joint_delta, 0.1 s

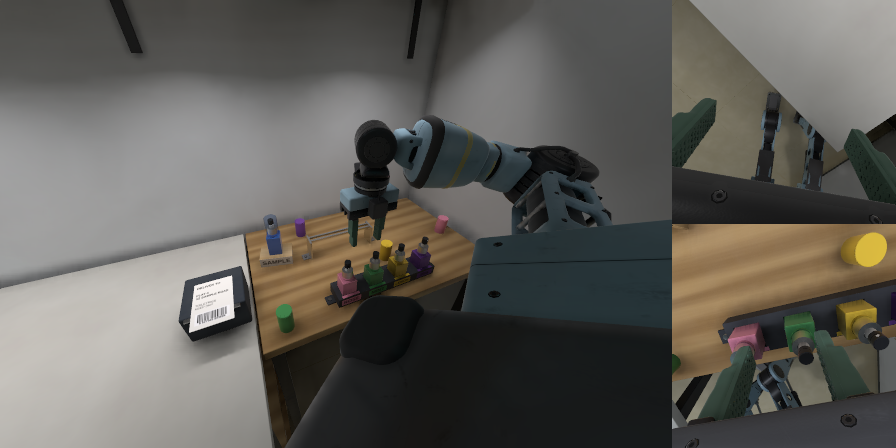R joints 91 96 -46 126 100 -99 66, 346 -453 145, 0 0 -100, -57 -82 0, 52. L joints 151 34 -90 105 118 -99 73, 442 134 272, 0 0 -100, 0 -100 0, 110. Torso joints 342. Head -57 34. Camera 183 -74 460, 45 -69 -57, -84 -54 0

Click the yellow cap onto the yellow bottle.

R505562432453486557393500 L501499500499500499500500 T499 E500500
